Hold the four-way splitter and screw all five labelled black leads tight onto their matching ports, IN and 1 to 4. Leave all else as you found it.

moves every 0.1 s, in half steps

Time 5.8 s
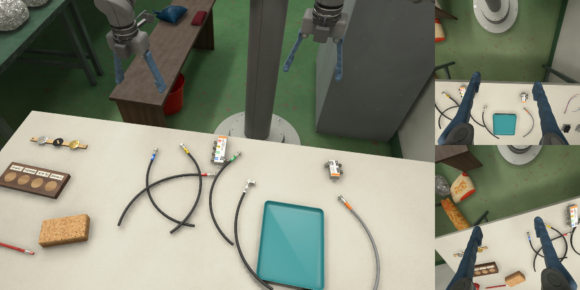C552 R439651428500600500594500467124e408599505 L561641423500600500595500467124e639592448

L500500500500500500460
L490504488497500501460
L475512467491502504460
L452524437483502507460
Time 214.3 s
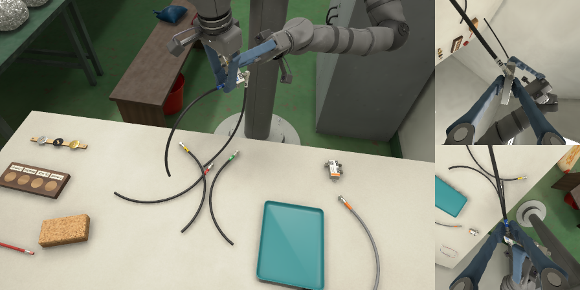C552 R502623392510599510436499576014e469582461 L503616402424487436548423458016e630642468

hold
hold
hold
hold
L505496496517502515500
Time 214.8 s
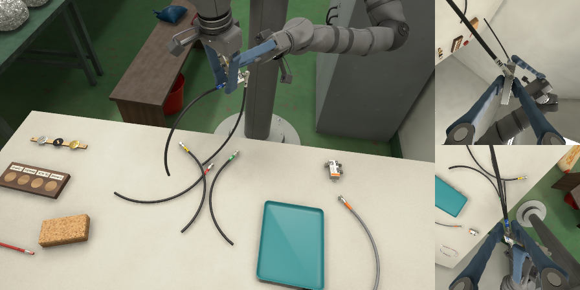C552 R502623392510599510436499576018e469581461 L503616402424487437548424457016e630642468

L511488488551508545500
L519482481588514575500
L525480473611518594500
L531486466622520604500
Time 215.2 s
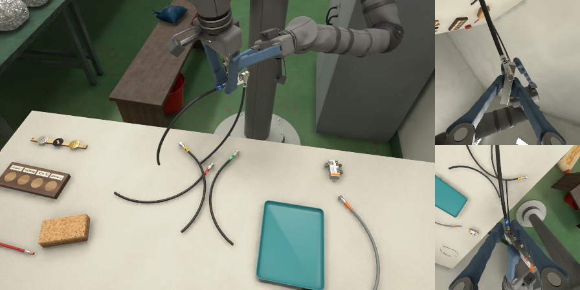C552 R502623392510599510436499576018e469581461 L505614400424487436563459434016e628646471

L532494465625520607500
L531506462626520610500e471546543
L527514465627520611500e468544544
L525518470611518595500e472536537
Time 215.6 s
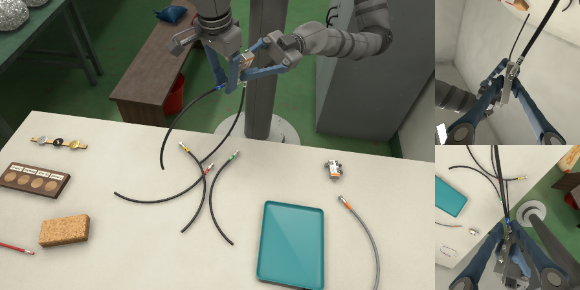C552 R502623392510599510436499576018e469582461 L509615394424487436554544428016e625653478

L515514481576512566500
hold
hold
hold
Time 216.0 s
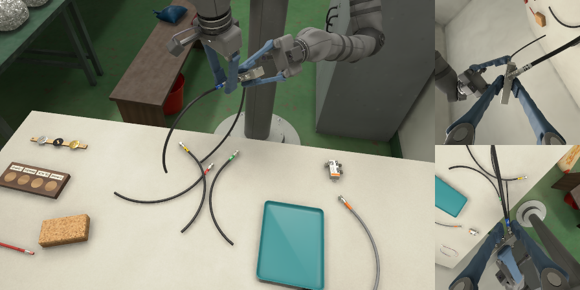C552 R501623392510599510436499576018e469581461 L511616392425487435533577446016e621657481

hold
hold
hold
R500500500498500499489
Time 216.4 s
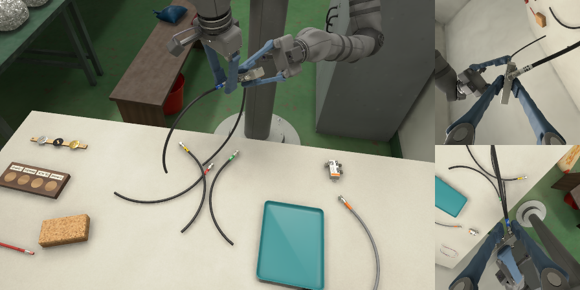C552 R501623392510599510436499576018e469581461 L511616392425487435533578446016e621657482

hold
hold
hold
hold
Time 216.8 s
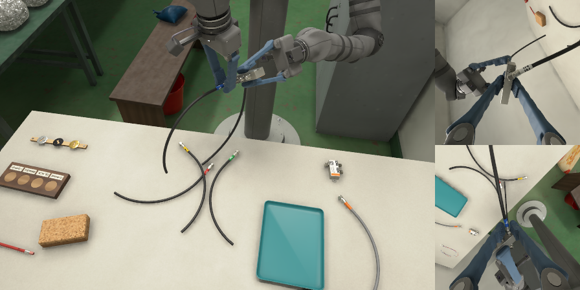C552 R501623392510599509436499576011e468582462 L511616391425487435533577446016e621657481

R503500499
hold
R503500499500500500497
R503500499500500500497
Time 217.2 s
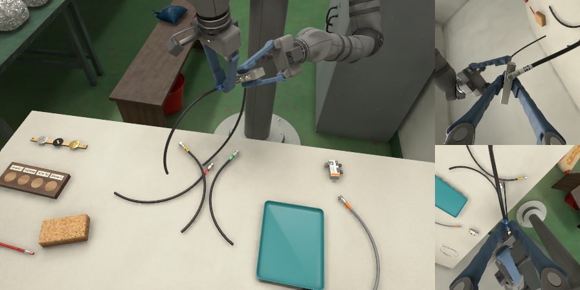C552 R501623392510599509435499576010e468582462 L511616391425487435533577446016e621657482

R503500499500500500497 L493494510478498482500
R503500499500500500497 L485484519441492449500
R503500499500500500497 L478480529406486420500
R504498500500500500497 L473482535387484401500
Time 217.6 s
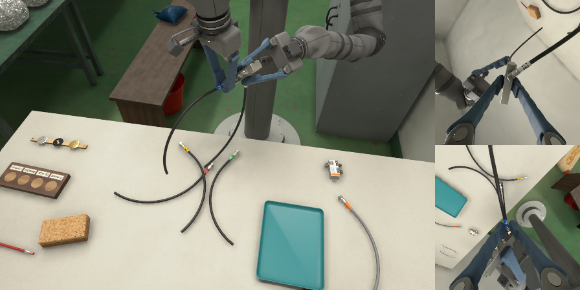C552 R501623392510599510435499576010e469582462 L510615393425487435549556433016e622655480

R505498498500500500497 L469490538377482394500
R505498498500500500497 L468498540374482392500
R503498499498500499497 L467510537372482391500e538440448
R503498499498500499497 L468520535371482388500e536434444
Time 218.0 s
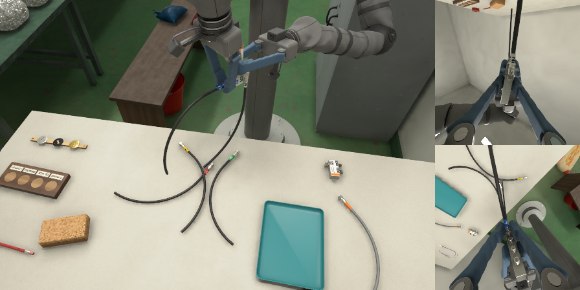C552 R501623392510599510435499576010e469582461 L506614399425487435566475429016e627649474

R502498501498500499497 L475520527394486409500
R503498499500500500497 L485516515430492439500
R500498500500500500497
R500500500500500500497 L496502503
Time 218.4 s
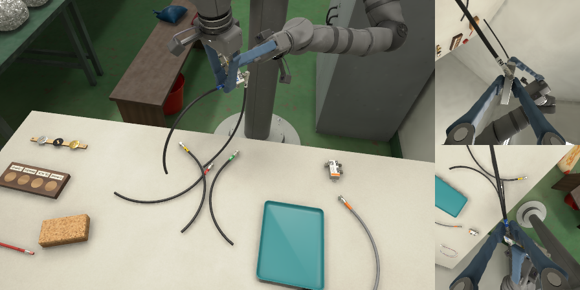C552 R502623392510599509435499576010e469582462 L503616402424487436550425456016e630642468

R500500500500500500497
R500500500500500500497
R500500500500500500508 L500498500
hold
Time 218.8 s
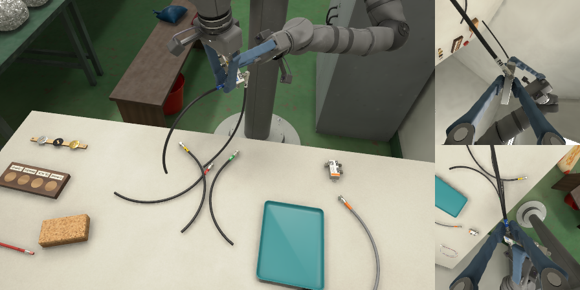C552 R502623392510599509435499576010e469582462 L502616402424487436548423458016e630641467

hold
hold
hold
hold
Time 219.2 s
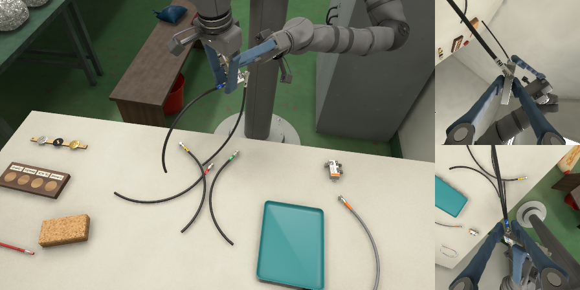C552 R502623392510599509435499576018e469582462 L502616402424487437548423457016e631641467

hold
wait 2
R502500501501500498500 L504496497519502516500
R504500502503500495500 L509488491547508540500
L515482483573512563500
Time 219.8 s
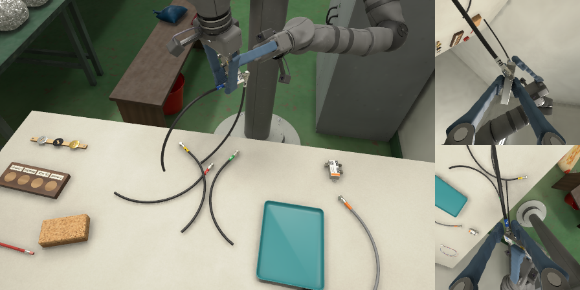C552 R502623392511599510435499576018e469582462 L503616401424487436555435448016e630643468

R504500502503500495500 L521482477591514576500
L524484474597516582500
L526490471598516584500
L521496477580514571500
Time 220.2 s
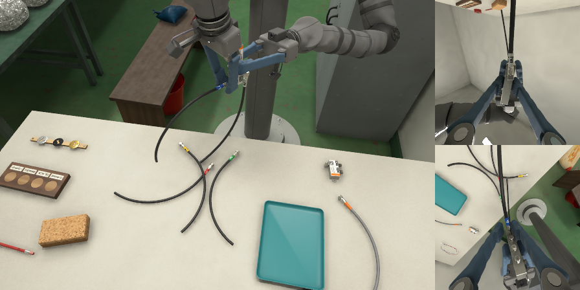C552 R502623392513599511435500576018e469582462 L507613398424487436565494424016e628648473

L515498485552508547500
hold
hold
L501498498
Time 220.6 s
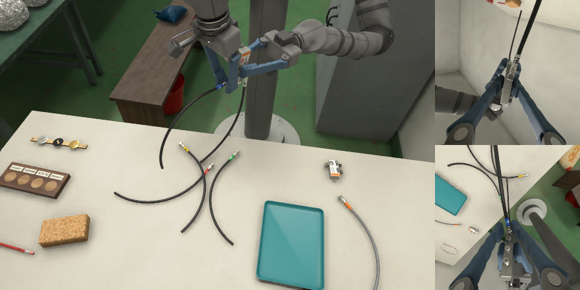C552 R502623392513599511435500576018e469582462 L508613396424487436562516423016e626652476

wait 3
R500500500500500500482
hold
hold
L500500500
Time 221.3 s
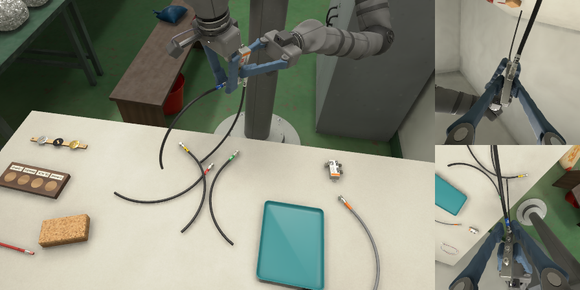C552 R502623392513599511435500576012e469582462 L508613396425487436562516423016e625652476

hold
R502498501
hold
hold
L496502503497500496500
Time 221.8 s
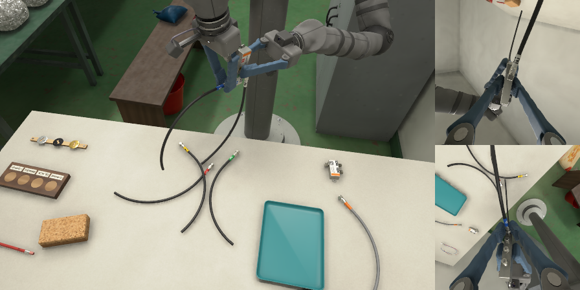C552 R502623392513599511435500576010e469582462 L508613396425487436562516424016e625652476

L494502508481498484500
L490502511466494469500e514480482
L487502516454492458500
L485504515449492455500
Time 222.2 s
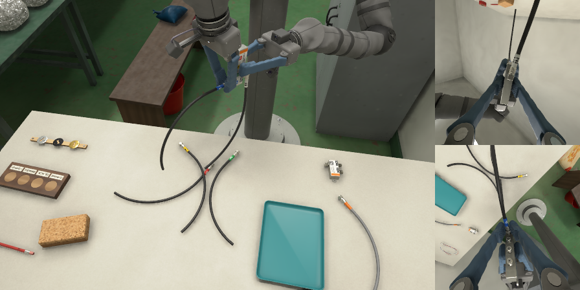C552 R502623392512599511435500576010e469582462 L507613397425487435565499424016e626650475

L485506515445492454500
L485508515446492452500
L485510515446492452500
L487510511450494456500
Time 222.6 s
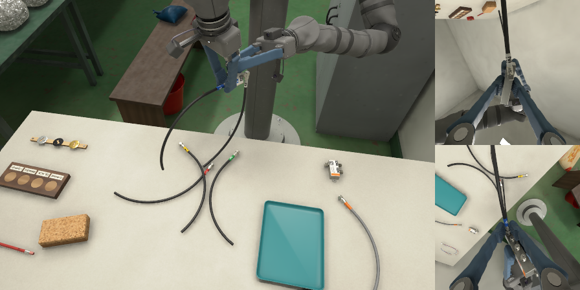C552 R502623392513599511435500576010e469582462 L505614400425487436564462433016e628647472

L491508509465496468500
hold
hold
hold
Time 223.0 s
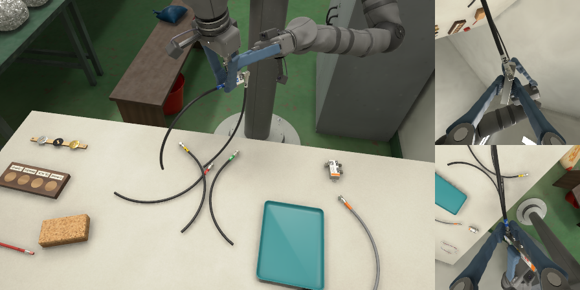C552 R502623392513598511435500576010e469582462 L504615401424486437559444441016e629645470

hold
R500498500499502502510
R500498500499502502508
hold
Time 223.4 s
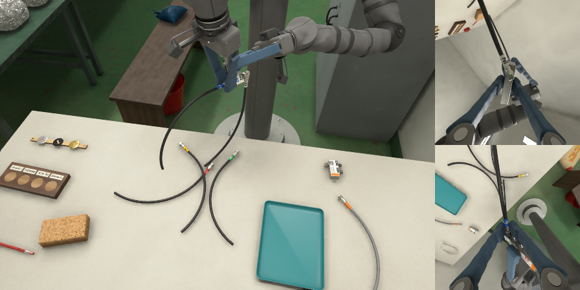C552 R502623392513599511435500576010e469582462 L504615401424486437559444442016e630645470

hold
hold
L499498497
hold
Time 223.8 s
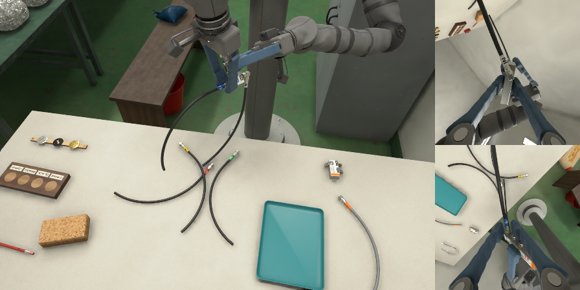C552 R502623392513599511436500576018e469582462 L504615401424487436558444442016e630644470

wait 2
R502500501502500501500 L504494493520504517500
L510490485550508544500
L518488478576512566500
R501500503 L523490473592514579500
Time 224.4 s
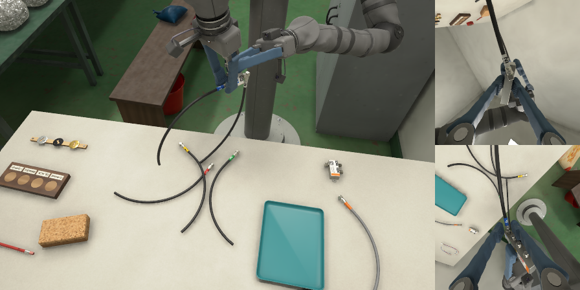C552 R502623392512599511436499576018e469581461 L505614399424488436563465431016e629647472

L524494472598514584500
L525500470598514584500
L519502476580512568500
L513502484550508544500
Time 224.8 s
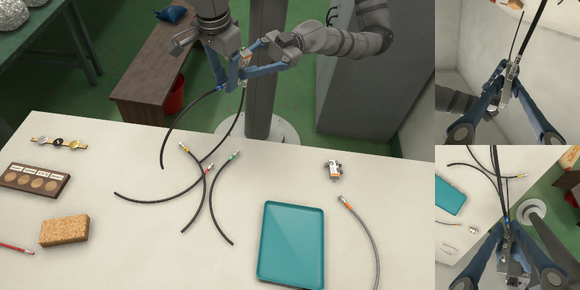C552 R502623393512599511436499576018e469582462 L509614395424488436559529425016e625652477

hold
hold
L500498500503500504500
L500500500
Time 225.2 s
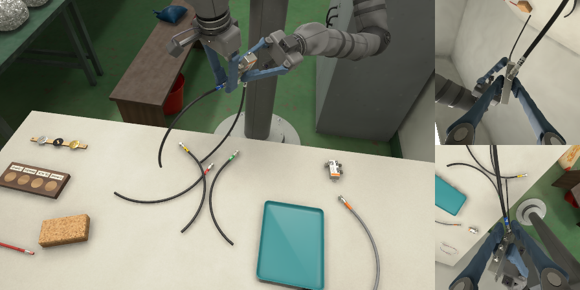C552 R502623393512599511436499576018e469582462 L509614394425487436555542428016e624653478

hold
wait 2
R500500500500500500482
hold
hold
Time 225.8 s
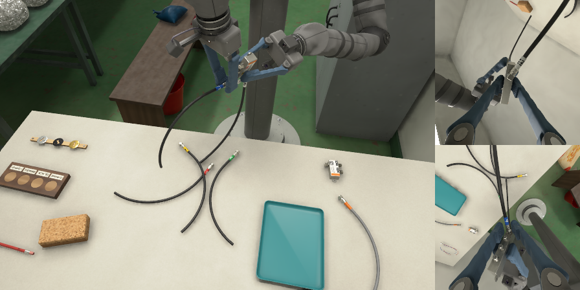C552 R502623393512599511436499576018e469582462 L509614394425487436554543428016e624654478

hold
hold
hold
hold
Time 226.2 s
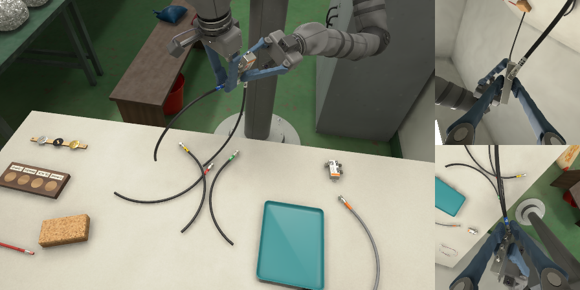C552 R502623393511599513436497577012e471581461 L509614394425487436556540427016e624654478

hold
hold
hold
hold
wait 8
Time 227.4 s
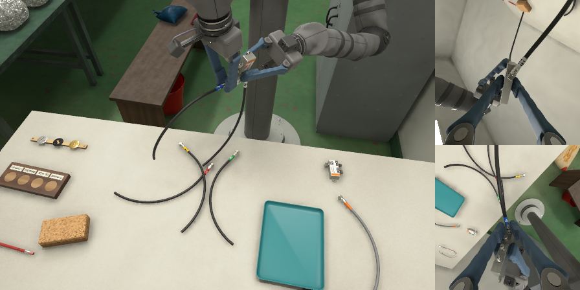C552 R502623393510599513436496577011e471580461 L509614394425487436555540427016e624654478

hold
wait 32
L503498499502500501500e506494497
L499496502488498492500
L496494507474496480500
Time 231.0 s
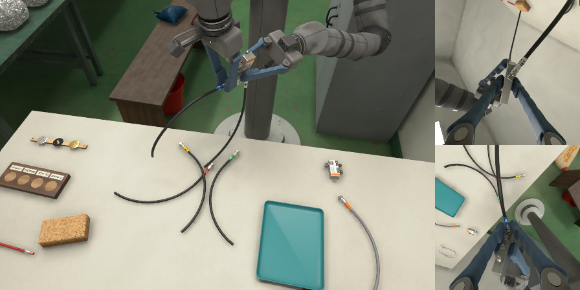C552 R502623393510599513436497577010e471580461 L509614395425487435557536426016e624653478

L492494512462494469500
L491494513458494467500
L492496512466496474500
hold
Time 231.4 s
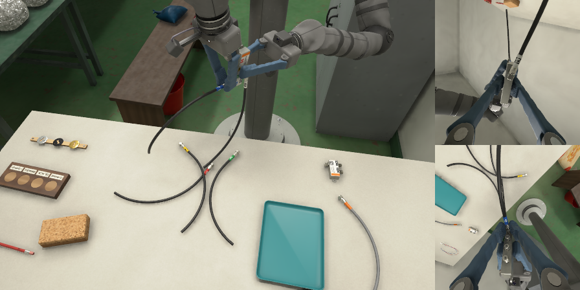C552 R502623393512599511436499576009e469582462 L508614396425487435563513424016e625652476

hold
hold
hold
L497498505484498487500
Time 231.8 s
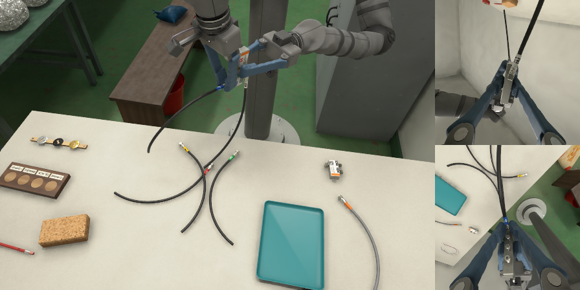C552 R502623393513599511436499577009e469582462 L508614396424487436563510423016e626651476

L493498510470496475500
L490498515458492465500
L489500517453492460500
L487502516450492458500
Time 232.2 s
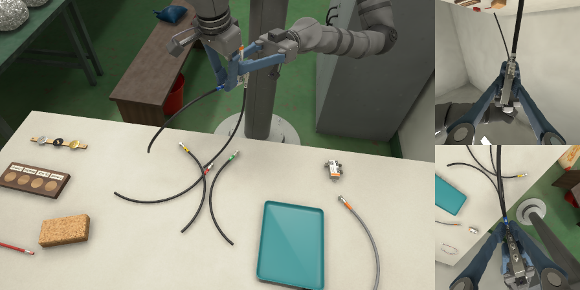C552 R502623393512599511436499577009e469581462 L506614398425487435566483427016e627650474

L488502514451494459500
L492502512463496467500
R500502500
R500502500505502503500
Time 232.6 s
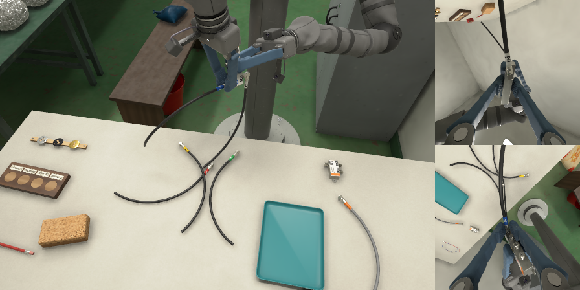C552 R502623393514599509435502576011e467583462 L505614399424487436564462433016e628647472

R500502500 L497502505
hold
hold
hold
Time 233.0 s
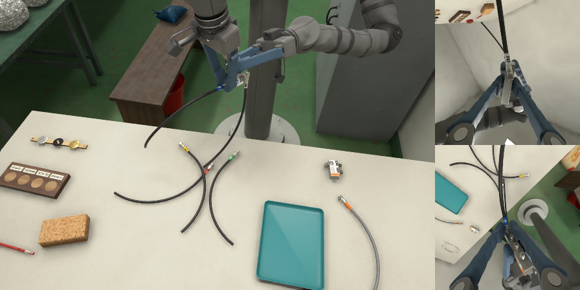C552 R502623392514599509435502576011e467583462 L505614399424487436563461433016e628646471

R500500500500500500500 L500500500500500500500
hold
hold
hold
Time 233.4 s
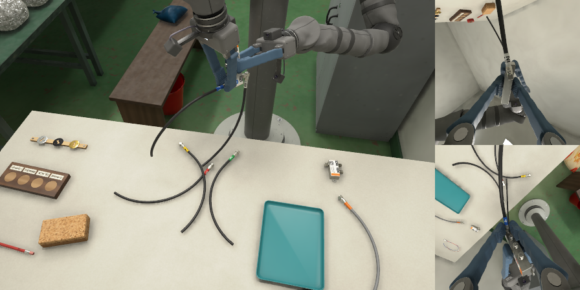C552 R502623392515599507434505575010e465584462 L505614399424487436563463432016e628646471

hold
hold
hold
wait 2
R499500502505502503510
